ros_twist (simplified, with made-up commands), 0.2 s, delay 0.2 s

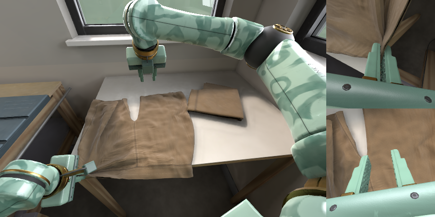R 566 -171 232, 40 -12 -91, -27 -96 1, 33. L 417 132 23, 42 -13 -90, -85 30 -44, 4. Base. Head -25 42. Camera 145 -36 473, 67 -31 -67, -42 -91 0

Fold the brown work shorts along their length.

right_twist: {linear: {x: 0.000, y: 0.000, z: 0.000}, angular: {x: 0.00, y: 0.00, z: 0.00}}
right_gripper: {position: 0.033}
left_twist: {linear: {x: -0.019, y: -0.065, z: -0.004}, angular: {x: -0.01, y: -0.01, z: -0.18}}
left_gripper: {position: 0.000}
cmd_vel: {linear: {x: 0.035, y: -0.009}, angular: {z: 0.19}}
head: {pan: 0.00, tilt: 0.00}
